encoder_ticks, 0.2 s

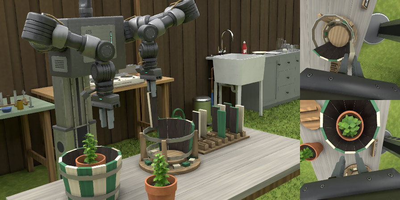R joints 103 40 -118 117 -67 -1 -105, 460 -281 277, 1 1 -100, -100 0 -1, 30. L joints 106 10 -110 134 -68 -3 -69, 366 100 317, 6 -1 -100, -98 17 -6, 11. Torso joints 894. Base. Camera 1523 -1237 684, -64 73 -22, 76 65 -4
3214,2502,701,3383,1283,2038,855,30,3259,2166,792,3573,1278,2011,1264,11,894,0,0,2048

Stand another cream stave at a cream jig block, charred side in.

3213,2502,701,3382,1284,2036,854,30,3179,2141,738,3564,1269,1883,1273,0,895,0,0,2048
